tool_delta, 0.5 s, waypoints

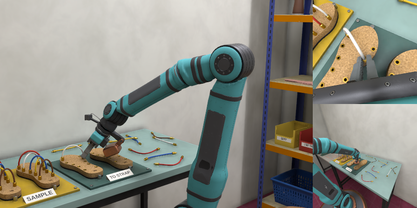R -291 574 1663, -60 80 6, 11 2 99, 10. Camera 627, 0 21 98, 100 -1 0

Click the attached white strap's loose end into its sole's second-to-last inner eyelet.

R501500498500499500514
